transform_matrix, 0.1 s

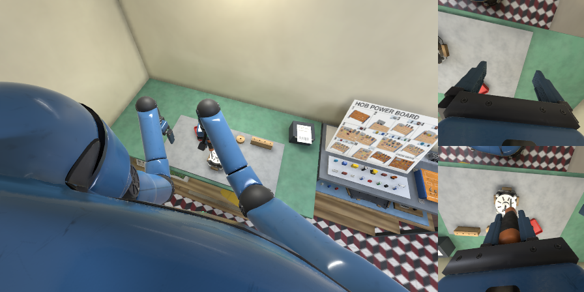R 431 228 235, 0 0 -100, -35 94 0, 31. L 401 480 165, 0 0 -100, -10 99 0, 94. Base. Head 25 60. Camera 92 29 912, 45 21 -87, 43 -90 0
right matrix: -0.937 -0.350 0.001 0.431 -0.350 0.937 -0.002 0.228 -0.001 -0.002 -1.000 0.235; gripper: 0.031
left matrix: -0.995 -0.104 -0.001 0.401 -0.104 0.995 -0.003 0.480 0.002 -0.003 -1.000 0.165; gripper: 0.094
base: 0.000 0.000 0.000
head: 0.441 1.053

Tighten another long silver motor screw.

right matrix: -0.676 -0.737 -0.005 0.432 -0.737 0.676 -0.006 0.216 0.008 -0.001 -1.000 0.236; gripper: 0.024
left matrix: -0.995 -0.104 -0.001 0.400 -0.104 0.995 -0.003 0.480 0.001 -0.003 -1.000 0.165
head: 0.438 1.053
